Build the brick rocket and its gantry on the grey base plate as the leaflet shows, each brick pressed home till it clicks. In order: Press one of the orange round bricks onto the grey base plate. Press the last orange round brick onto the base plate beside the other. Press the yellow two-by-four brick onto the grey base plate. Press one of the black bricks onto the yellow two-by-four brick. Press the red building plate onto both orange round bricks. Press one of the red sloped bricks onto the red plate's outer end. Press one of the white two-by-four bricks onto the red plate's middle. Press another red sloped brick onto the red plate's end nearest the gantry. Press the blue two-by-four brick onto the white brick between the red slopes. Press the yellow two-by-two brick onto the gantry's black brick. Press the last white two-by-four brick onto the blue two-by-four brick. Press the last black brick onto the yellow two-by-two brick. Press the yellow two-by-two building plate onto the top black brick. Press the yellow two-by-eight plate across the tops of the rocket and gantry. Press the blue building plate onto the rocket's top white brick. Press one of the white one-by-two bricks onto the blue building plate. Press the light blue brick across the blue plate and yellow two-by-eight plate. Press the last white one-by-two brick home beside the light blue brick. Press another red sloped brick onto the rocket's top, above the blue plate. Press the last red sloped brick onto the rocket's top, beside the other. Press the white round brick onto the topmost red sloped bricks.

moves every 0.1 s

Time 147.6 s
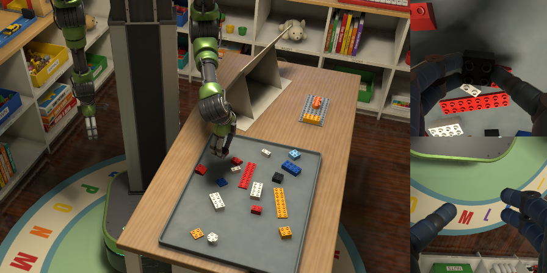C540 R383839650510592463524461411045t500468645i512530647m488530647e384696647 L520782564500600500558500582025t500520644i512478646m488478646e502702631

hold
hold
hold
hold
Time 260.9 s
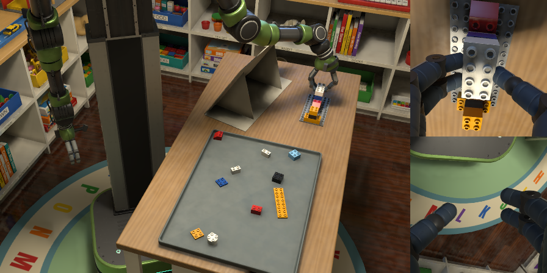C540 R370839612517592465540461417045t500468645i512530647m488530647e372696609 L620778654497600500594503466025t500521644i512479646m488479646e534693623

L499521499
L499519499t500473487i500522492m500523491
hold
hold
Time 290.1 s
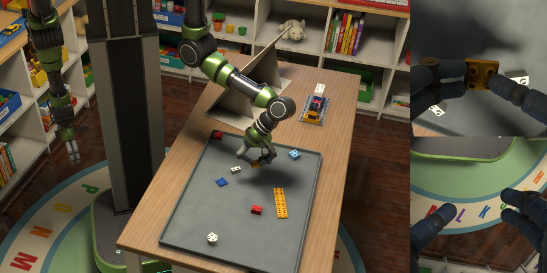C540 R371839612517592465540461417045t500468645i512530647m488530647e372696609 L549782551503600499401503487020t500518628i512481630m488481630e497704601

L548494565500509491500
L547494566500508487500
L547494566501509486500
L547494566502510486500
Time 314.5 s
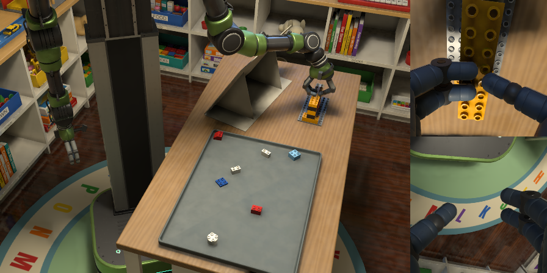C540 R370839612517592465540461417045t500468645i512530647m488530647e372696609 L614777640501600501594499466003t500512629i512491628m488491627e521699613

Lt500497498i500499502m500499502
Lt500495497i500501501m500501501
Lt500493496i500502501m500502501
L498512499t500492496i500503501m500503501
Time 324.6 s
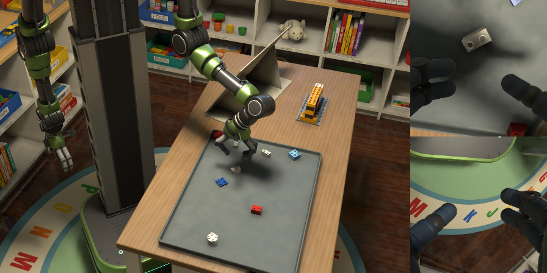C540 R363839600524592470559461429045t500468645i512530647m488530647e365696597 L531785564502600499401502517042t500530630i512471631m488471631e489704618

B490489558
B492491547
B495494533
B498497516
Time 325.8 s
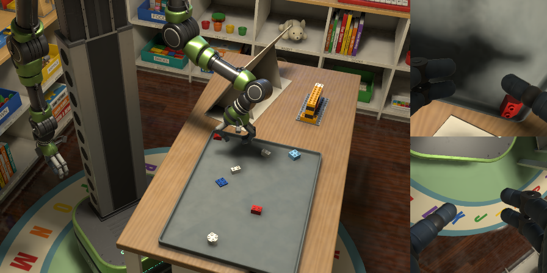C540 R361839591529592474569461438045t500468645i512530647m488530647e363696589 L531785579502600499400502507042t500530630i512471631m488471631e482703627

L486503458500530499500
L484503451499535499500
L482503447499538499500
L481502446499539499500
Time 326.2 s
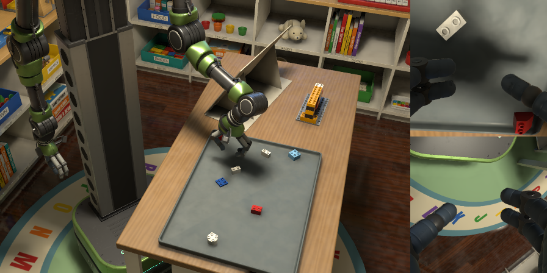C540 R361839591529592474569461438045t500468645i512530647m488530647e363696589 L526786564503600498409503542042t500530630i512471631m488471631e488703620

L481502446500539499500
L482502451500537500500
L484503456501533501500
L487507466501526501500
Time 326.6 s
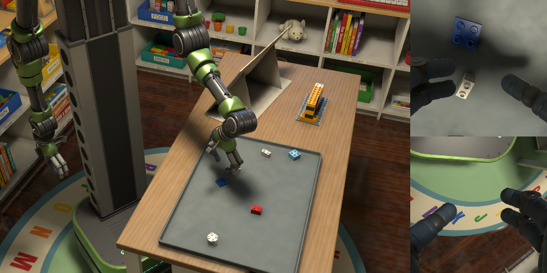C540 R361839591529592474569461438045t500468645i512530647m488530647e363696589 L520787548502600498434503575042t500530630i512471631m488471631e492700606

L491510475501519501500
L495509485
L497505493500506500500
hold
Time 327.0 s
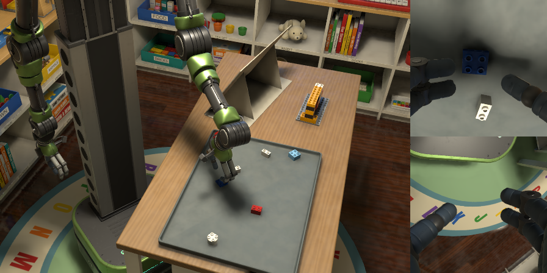C540 R361839591529592474569461438045t500468645i512530647m488530647e363696589 L517789542501600498448502585042t500530630i512471631m488471631e493697598

hold
hold
L503507500500499501500
L505512500500498501500
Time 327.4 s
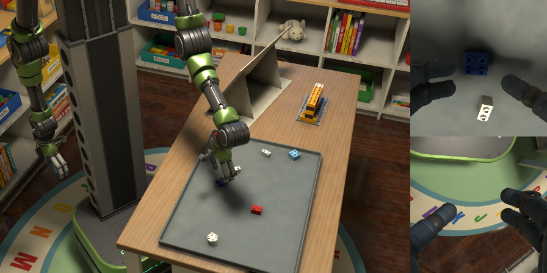C540 R361839591529592474569461438045t500468645i512530647m488530647e363696589 L517789541501600498448502586042t500530630i512471631m488471631e494697598

L505517500
L504520501500498500500
L503520500
L501518501t500495500i500504500m500504500
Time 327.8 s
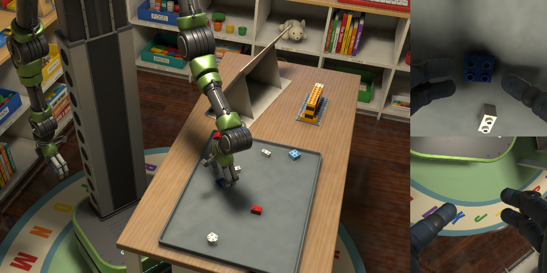C540 R361839591529592474569461438045t500468645i512530647m488530647e363696589 L519795541501600498447502585042t500530630i512471631m488471631e496695594

L500514500i500505500m500505500
L500511501t500494500i500505500m500505500
L500507500t500494500i500505500m500505500
Lt500494500i500505500m500505500
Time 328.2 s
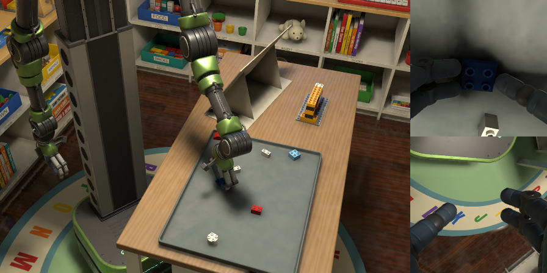C540 R361839591529592474569461438045t500468645i512530647m488530647e363696589 L519799541501600498446502584029t500523630i512477631m488477631e498693590

Lt500494500i500505500m500505500
Lt500499499i500501500m500501500
Lt500497498i500502499m500502499
hold
Lt500497498
hold
L500501501i500502499m500502499
hold
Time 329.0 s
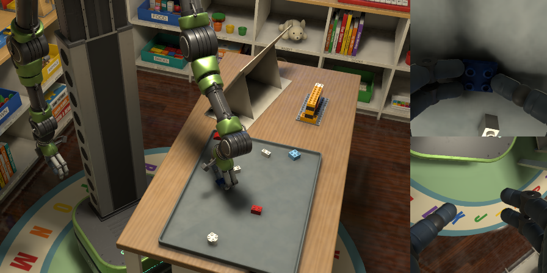C540 R361839591529592474569461438045t500468645i512530647m488530647e363696589 L519799541501600498446502584024t500520628i512479630m488479630e498693590

L500500501
Lt500498500i500502499m500502499
L500500501t500498500
hold
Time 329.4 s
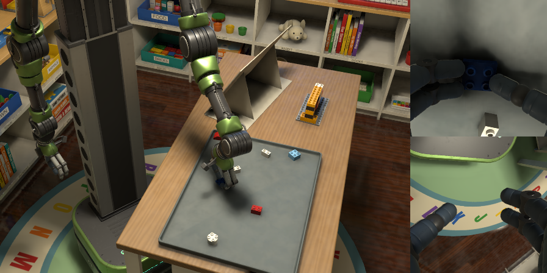C540 R361839591529592474569461438045t500468645i512530647m488530647e363696589 L519798541501600498446502584022t500518628i512479630m488479630e498693591

L500500500t500497499i500503499m500503499
L500500500t500497499
L500499500i500504499m500504499
Lt500496498
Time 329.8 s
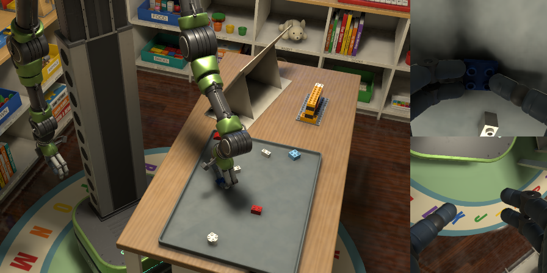C540 R361839591529592474569461438045t500468645i512530647m488530647e363696589 L519798541501600498446502584021t500518628i512480630m488480630e497693591

hold
Lt500495498
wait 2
L500491500
L501482501500499500500
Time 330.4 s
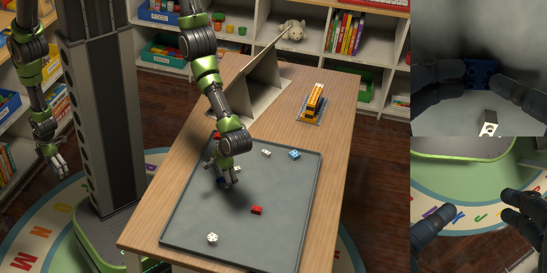C540 R361839591529592474569461438045t500468645i512530647m488530647e363696589 L519796541501600498446502584021t500518629i512480630m488480630e497694592

L504476505500496500500
L508476512500491500500
L516481521500482500500
L523486530500474500500
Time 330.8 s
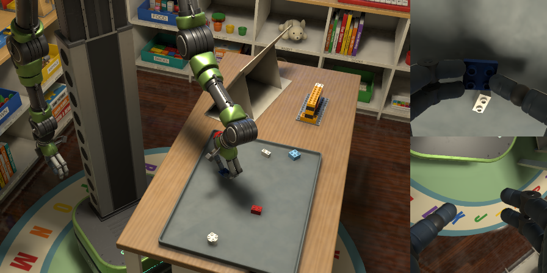C540 R361839591529592474569461438045t500468645i512530647m488530647e363696589 L522789545501600498436502577021t500518629i512480630m488480630e495697600

L530490538500466500500
L535491543500462500500
L537491546500459500500
L538491547500459500500
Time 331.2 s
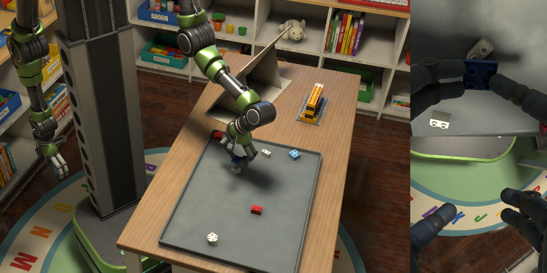C540 R361839591529592474569461438045t500468645i512530647m488530647e363696589 L534785558502600499410502544021t500518629i512480630m488480630e495700610

L537490547500459500500
L537491547500459500500
L537490547500458500500
L537491547501458500500
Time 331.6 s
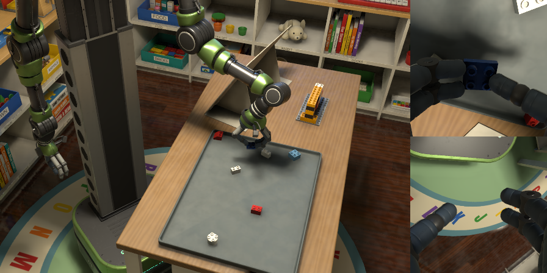C540 R361839591529592474569461438045t500468645i512530647m488530647e363696589 L546782573501600499400501499021t500518629i512480630m488480630e495702618

L538490546501458500500
L538491546501458500500
L537491547500458499500
L537491547500458499500
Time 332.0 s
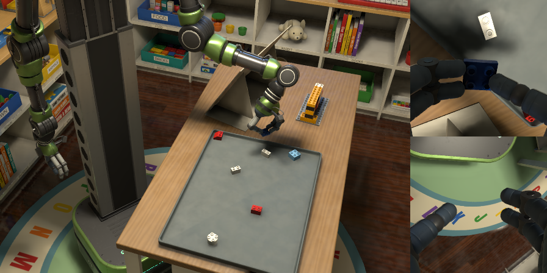C540 R361839591529592474569461438045t500468645i512530647m488530647e363696589 L559778588501600500411501454021t500518629i512480630m488480630e496702623

L537490547500459499500
L538490547501459500500
L538490547501459500500
L538490546501458500500
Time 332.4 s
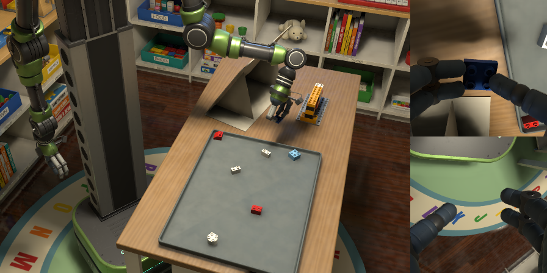C540 R361839591529592474569461438045t500468645i512530647m488530647e363696589 L572775602501600501442501419021t500518629i512480630m488480630e498702627

L537490546500458499500
L538490547500458499500
L537490547500458499500
L537491547501459500500
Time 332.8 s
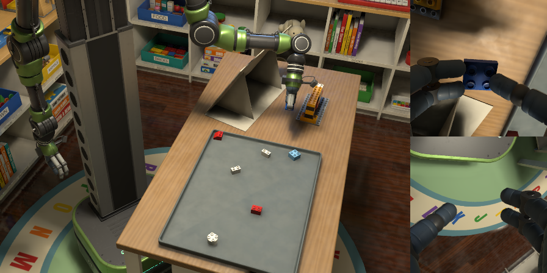C540 R361839591529592474569461438045t500468645i512530647m488530647e363696589 L585772617500600502485502401021t500518629i512480630m488480630e502701630

L537490546501459500500
L537491546501459500500
L538494546500458499500
L538498546500458499500
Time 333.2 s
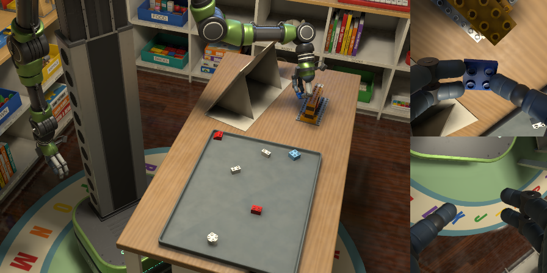C540 R361839591529592474569461438045t500468645i512530647m488530647e363696589 L597769631499600502531502405021t500518629i512480630m488480630e508699634

L538500547501458499500
L537502547501458499500
L537503546501459499500
L536503545501460499500
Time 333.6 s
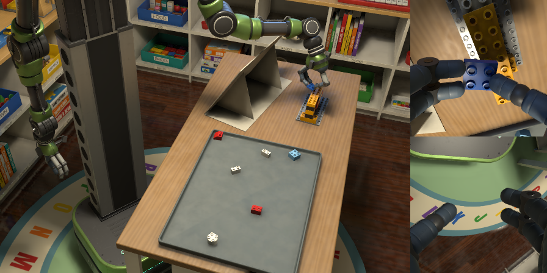C540 R361839591529592474569461438045t500468645i512530647m488530647e363696589 L610770646498600501571502429021t500518629i512480630m488480630e516696638

L533503540501464499500
L528505534501469499500
L520510525501477499500
L513514516501485499500
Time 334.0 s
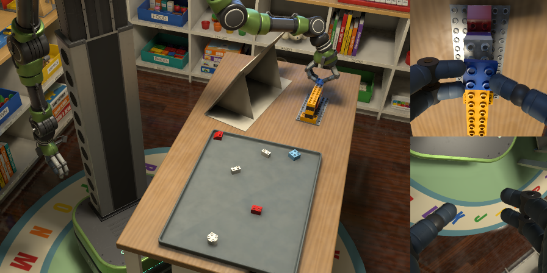C540 R361839591529592474569461438045t500468645i512530647m488530647e363696589 L619772657498600501590502457021t500518629i512480630m488480630e524691642

L506512508501492499500
hold
hold
hold
hold
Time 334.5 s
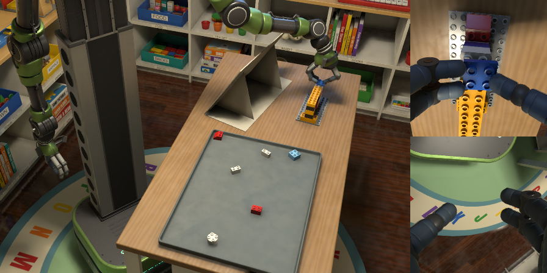C540 R361839591529592474569461439045t500468645i512530647m488530647e363696589 L620774658498600501592502461021t500518629i512480630m488480630e527690643

L500501500500500500500
hold
L499501501499500498500
L496501504498500495500
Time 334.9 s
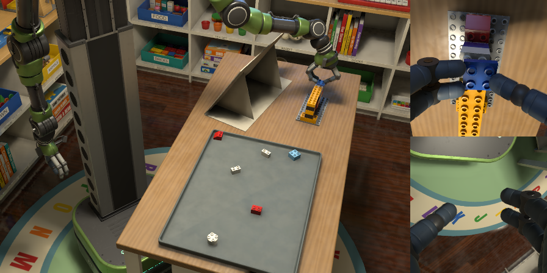C540 R361839591529592474569461438045t500468645i512530647m488530647e363696589 L620774658499600501592501461021t500518629i512480630m488480630e527690643

L495502505498499494500
L495504503498499495500
L497505501
L498505499
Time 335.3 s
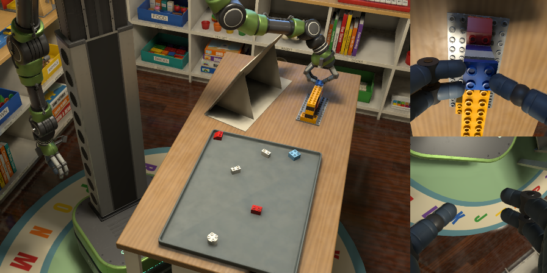C540 R361839591529592474569461439045t500468645i512530647m488530647e363696589 L619775659504600499592496462021t500518629i512480630m488480630e523691643

L499505498
L499504498
L499504498
L499505499
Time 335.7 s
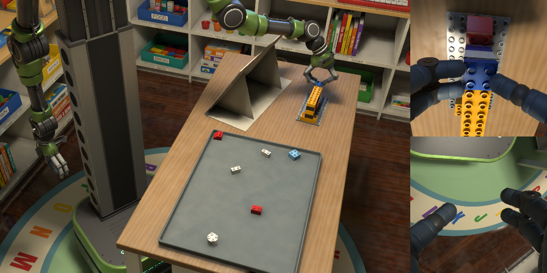C540 R361839591529592474569461438045t500468645i512530647m488530647e363696589 L619776659504600498592495462021t500518629i512480630m488480630e523691643

L499507500
L499509500
L499512500
L499514500
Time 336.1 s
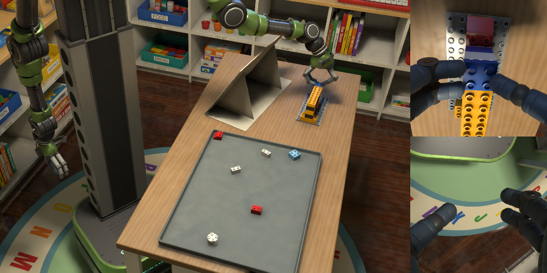C540 R360839591529592474569461438045t500468645i512530647m488530647e363696589 L619778659505600498592495462021t500518628i512480630m488480630e524691643

L500514500
Lt500497499i500502500m500502500
hold
hold
hold
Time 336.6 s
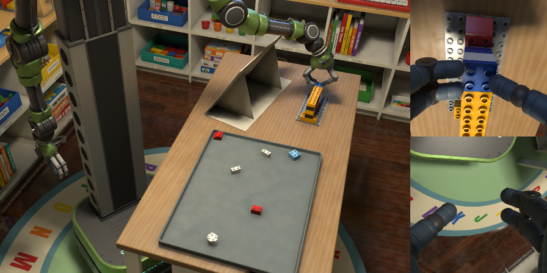C540 R360839591529592474569461438045t500468645i512530647m488530647e363696589 L620778659505600498592495462022t500518627i512479629m488479629e525690644

L499506500t500498500i500503500m500503500
L499501500t500499500
L499500500i500501500m500501500
Lt500501500i500499500m500499500
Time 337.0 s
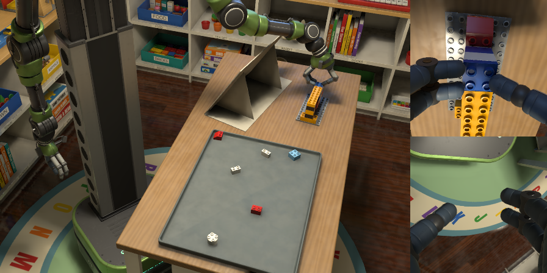C540 R361839591529592474569461439045t500468645i512530647m488530647e363696589 L619778659504600498592495462022t500518628i512479629m488479629e524691643

Lt500502500i500497500m500497500
Lt500504500i500496500m500496500
Lt500505500i500496500m500496500
Lt500504500i500498500m500498500
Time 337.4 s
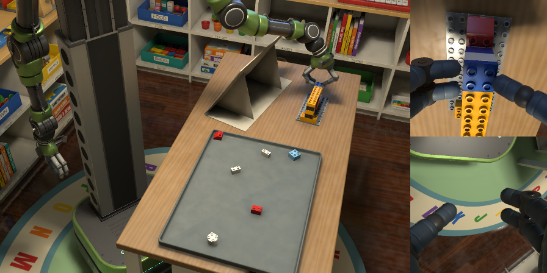C540 R361839591529592474569461438045t500468645i512530647m488530647e363696589 L619778659504600498592495462030t500522627i512476629m488475629e524691643

Lt500504501i500498501m500498501
L500498500t500504502
L499488500
L499478499500501500500t500502501
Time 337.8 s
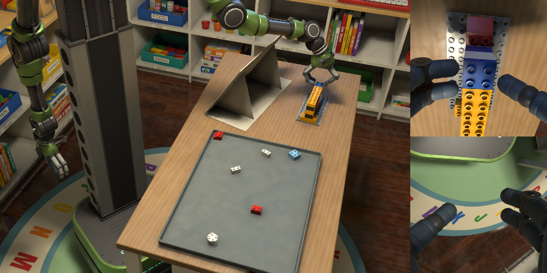C540 R361839591529592474569461439045t500468645i512530647m488530647e363696589 L619776659504600499592495462035t500526629i512474630m488474630e524691643

L499479499
Lt500501500i500499500
L499495500
hold
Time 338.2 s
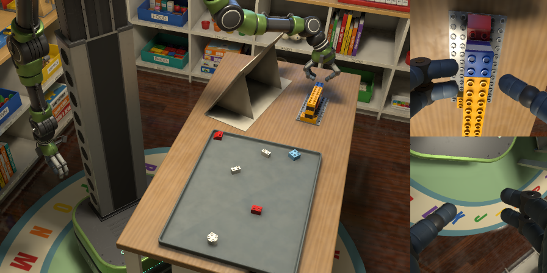C540 R361839591529592474569461439045t500468645i512530647m488530647e363696589 L619771659504600498592495461036t500527629i512474630m488474630e522692643

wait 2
Lt500502502i500498502m500497502
Lt500513511i500488511m500488511
Lt500530517i500471517m500471517
Lt500539513i500465513m500464513
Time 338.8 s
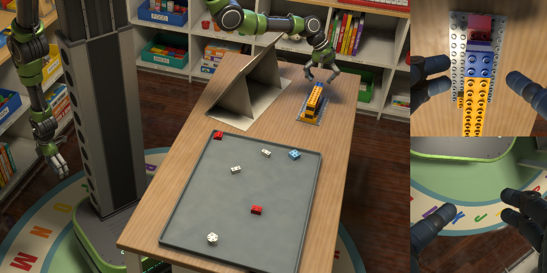C540 R361839591529592474569461438045t500468645i512530647m488530647e363696589 L619771659504600498592495461065t500542641i512460642m488460642e522692643

Lt500532505i500471505m500470505
Li500484501m500484501
Lt500508499i500489499m500489499
hold
